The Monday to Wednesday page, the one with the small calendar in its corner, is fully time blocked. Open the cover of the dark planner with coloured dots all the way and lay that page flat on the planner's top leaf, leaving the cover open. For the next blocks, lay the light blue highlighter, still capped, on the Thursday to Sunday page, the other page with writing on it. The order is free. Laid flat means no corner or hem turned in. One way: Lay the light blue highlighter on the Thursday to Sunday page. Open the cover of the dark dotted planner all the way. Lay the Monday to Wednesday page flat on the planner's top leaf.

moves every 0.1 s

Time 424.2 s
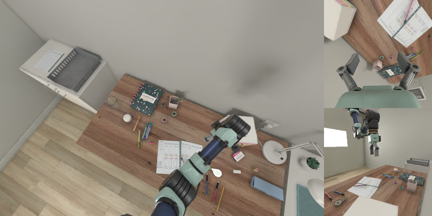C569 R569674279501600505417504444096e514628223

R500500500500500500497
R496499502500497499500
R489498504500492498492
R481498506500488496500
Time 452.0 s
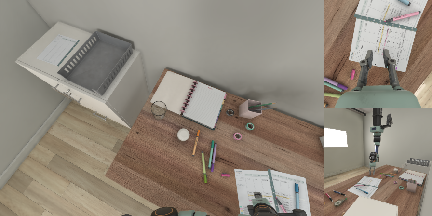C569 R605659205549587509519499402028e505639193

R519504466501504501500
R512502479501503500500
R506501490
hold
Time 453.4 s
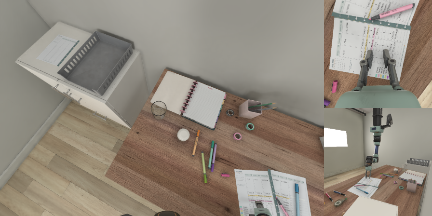C569 R609671197549587508515500401028e506639190

R500510500
R500507500
R500503500
R500501500
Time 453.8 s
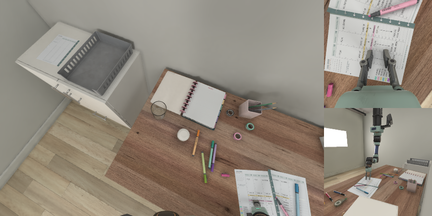C569 R609674197549587508516500401028e505639190

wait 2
R497501497500502500500
R492501493500504500500
R485501487500507500500
R479501481500511501500
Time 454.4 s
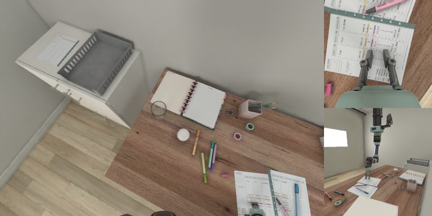C569 R606674194550587506511500401028e502640190

R475501477500514501500
R475502475500514500500
R475502474499514500500
R475502474499515500500
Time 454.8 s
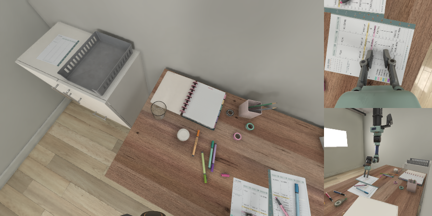C569 R596674184550587496491500400028e492642189

R475502473500515501500
R476502473500515501500
R479502475500514500500
R483502482500510500500
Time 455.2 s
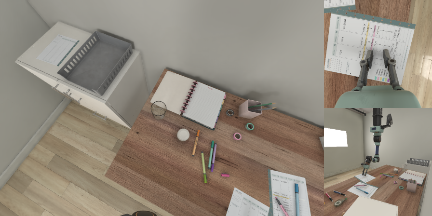C569 R586674173548587486470500405028e484643189

R490501489500506501500
R495501494
hold
hold
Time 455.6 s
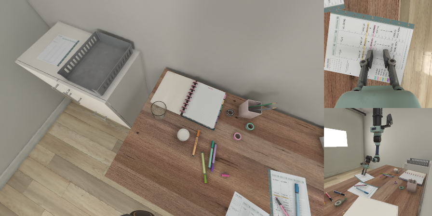C569 R583674170547587483465500406028e483643189

R500501500500501500500
hold
hold
R500494500502499500500
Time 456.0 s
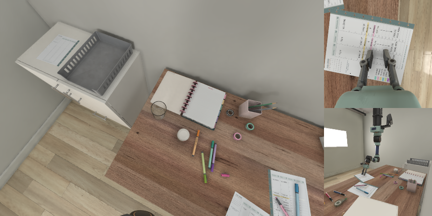C569 R584674170547587483464500407028e483643189

R499488499504499500500
R498487495509499499500
R496491491513499498500
R494496486516498498500
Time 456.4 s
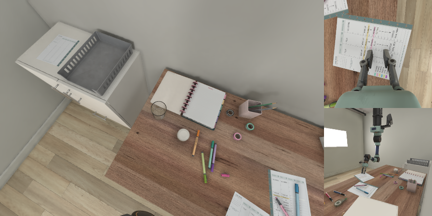C569 R582669168548588494466512407028e484643189

R493499484517498498500
R493500483518498498500
R492501483518498498500
R492501484518498498500
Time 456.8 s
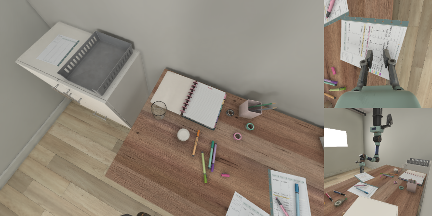C569 R580669162550585515469534411028e486642186

R492500484517498498500
R493500483517499498500
R492500483517499498500
R492500483518498498500
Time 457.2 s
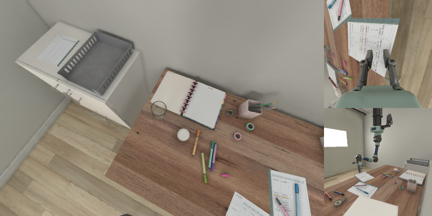C569 R576669154552575540473559424028e490642181

R492500484518498498500
R493501483517498498500
R492502484517498498500
R494503487517498498500
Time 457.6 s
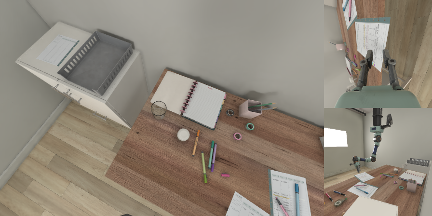C569 R573670148553562557477576439028e494640172

R495506491518498498500
R498511495517498498500
R500515499517498498500
R501515501515499498500
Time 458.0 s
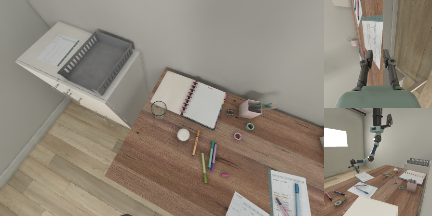C569 R572674145553540575482591463028e498637163

R501513502511499499500
R500509502506500500500
R500504501502500500500
hold
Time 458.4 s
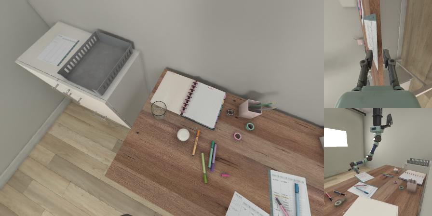C569 R572678145553531579483595474028e500635159

hold
hold
hold
R503500504
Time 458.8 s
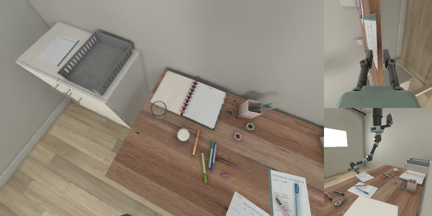C569 R572678146553531579483595474028e500635159

R507500509
R509500513
R509501514501499501500
R509501513
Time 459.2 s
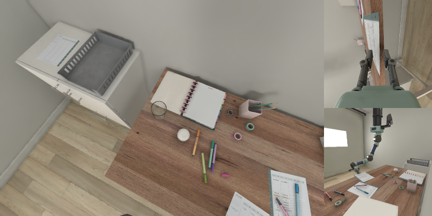C569 R575678151552531580482595474028e501636162

R508500510
R504500506
hold
hold
R500500500500500500472
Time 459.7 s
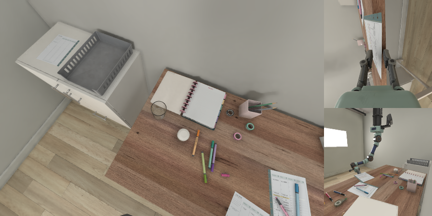C569 R577678153552531580483595474028e501636163

hold
hold
hold
hold
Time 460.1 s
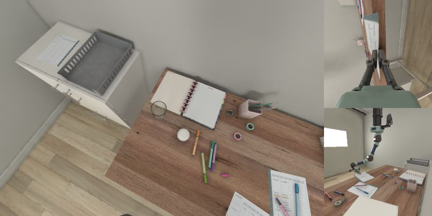C569 R577678153552531580483595474004e501636163

hold
hold
hold
hold
hold
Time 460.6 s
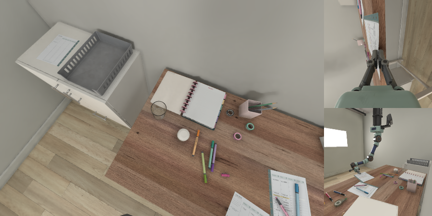C569 R577678153552531580483595474001e501636163

R501491501501500499500
R502481503502500498500
R503466506504500497500
R505455510505500497500
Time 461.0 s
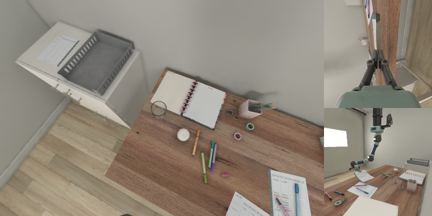C569 R578667155553527581485596478001e500637165

R509449514504500497500
R512450519504500498500
R515450524
R517454526
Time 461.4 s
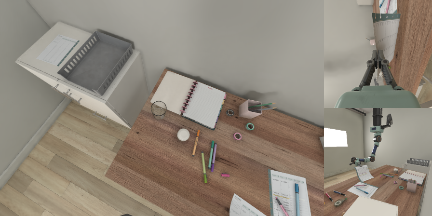C569 R584647163553524581486597481001e499638170

R519455528501500499500
R520456530500500499500
R520459531500500500500
R520459533500500500500
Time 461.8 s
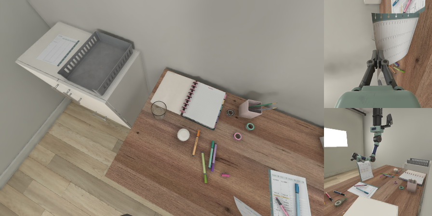C569 R592628176553525581486597480001e502638172

R517462538499500500500
R511468542499500500500
R502475547499499501500
R494482550499498501500
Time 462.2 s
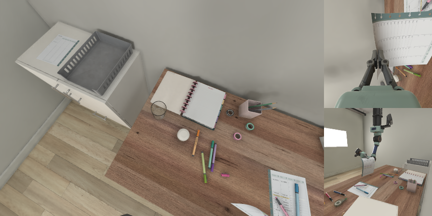C569 R595617192553527581485596477001e505638176

R488489553498498501500
R484494553498498501500
R481496553499498501500
R481497552499498501500
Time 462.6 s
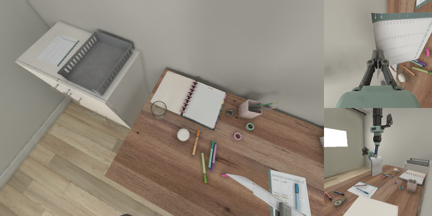C569 R588613217550531581484595474001e500640184

R481497553498498501500
R481497553498498501500
R481497553498498501500
R481497552498497501500
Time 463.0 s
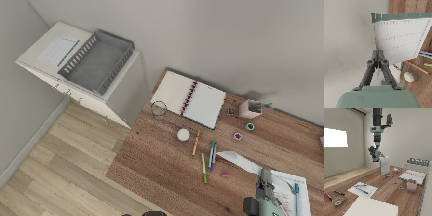C569 R580612239547535581483594470001e495641190

R481497552498497501500
R481497552498498501500
R481497552498498501500
R482497552498498501500
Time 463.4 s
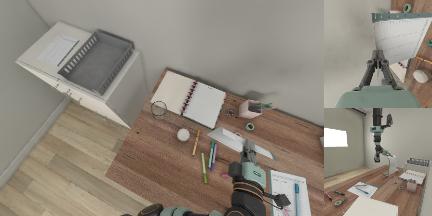C569 R572610261544538581482593467001e494641194

R482497552498498501500
R481497553498498502500
R482498552498498502500
R484498553498497501500
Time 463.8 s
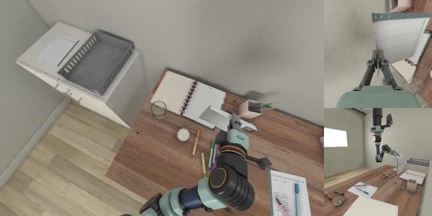C569 R564609284542541581481591463001e497640202

R488499555498497501500
R493501555498498501500
R500504555497499502500
R506506555497499502500
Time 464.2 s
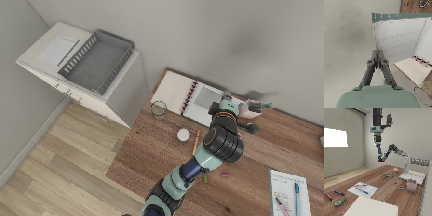C569 R562610307539545581480589460001e502636215

R513508553497499501500
R518511550497500501500
R519511548
R519511544498500501500
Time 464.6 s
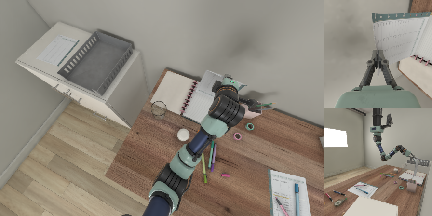C569 R569614329538548579479588457001e508628229

R512514529497500501500
R506517512
R498520495498500501500
R492521483497500501500
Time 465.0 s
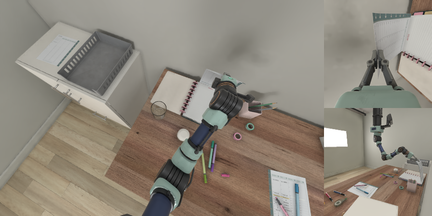C569 R570621332537551578477586454001e510626232

R486522470495500502500
R482525462493500503500
R481530459492500504500
R481536460493500503500
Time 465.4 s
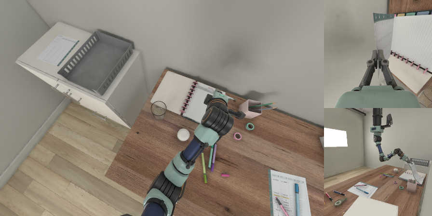C569 R563632316535559572474580447001e504633222

R484540465494500503500
R485545468495500503500
R488546475496500502500
R490547480
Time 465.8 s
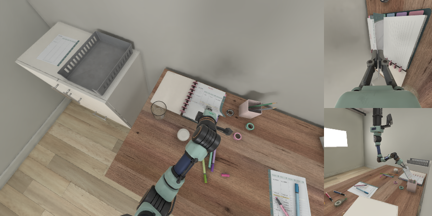C569 R558648305533564569472576442001e495639209

R493539485
R496529490
R498524495
R498522497
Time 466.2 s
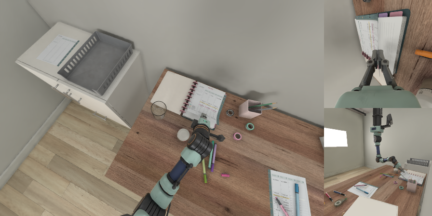C569 R555664300533565569471576442001e490641202

R499519498
R499515499
R499509499
hold
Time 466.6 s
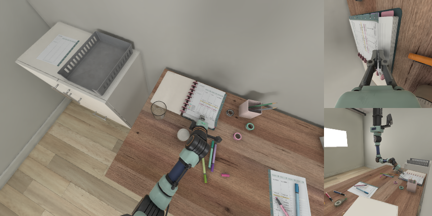C569 R555669299533565569472576442001e488642200

hold
hold
R501497502499500500514
R502495503
R499495497
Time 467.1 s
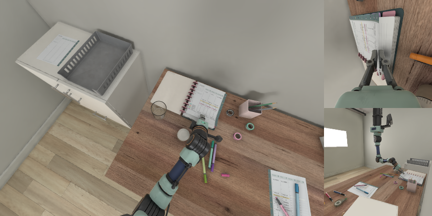C569 R555668300533566568472576441007e489641201

R495495489
R491494483
R491489482500500500522
R491478482
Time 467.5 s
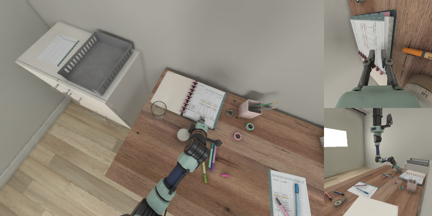C569 R552665294533566568472575441021e485642197

R492467483500500500540
R493460484
R493457484500500500525
R494466488
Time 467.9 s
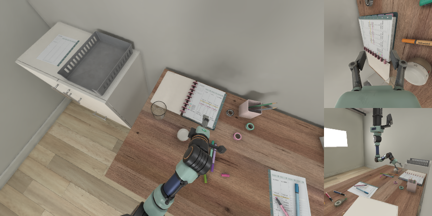C569 R549649287533565568472576441071e484642194

R496478493
R499489497
R500496499
hold
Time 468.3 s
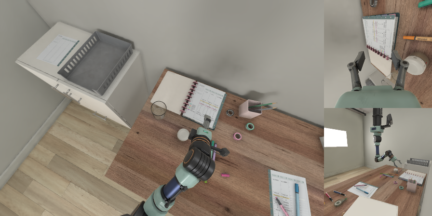C569 R548643285533565568472576441070e485642195

hold
hold
hold
hold
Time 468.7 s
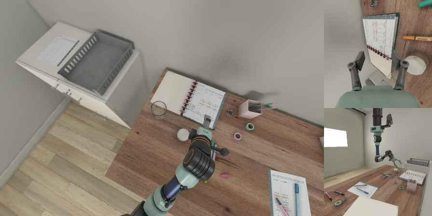C569 R548643285533565568472576441070e485642195

hold
hold
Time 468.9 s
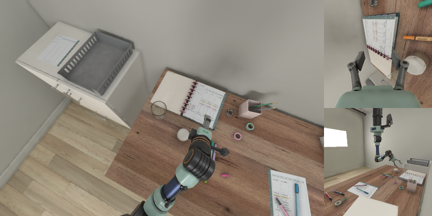C569 R548643285533565568472576441070e485642195

hold
hold
hold
hold
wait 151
done
